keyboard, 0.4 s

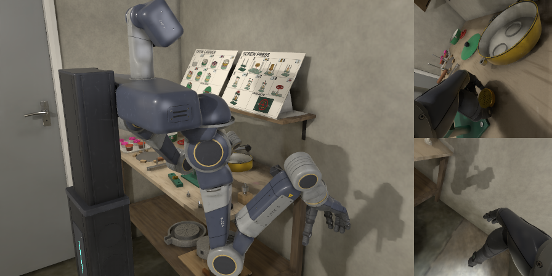R 292 493 788, 0 100 0, 80 0 60, 96, tips 15 -12 123, 21 106 124, 4 106 125, -13 107 122, -28 104 102. L 52 641 1554, -16 99 -4, 32 2 -95, 30, tips 14 -14 124, 15 -73 125, 6 -43 73, -10 -40 65, -21 -39 59. Base. Camera 656, 0 28 96, 100 1 0

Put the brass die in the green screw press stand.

L> r22 w1 e3 x17 thumb 1 -8 -2 index 1 7 -2 middle 0 0 -2 ring 0 0 -2 little 1 -1 -3
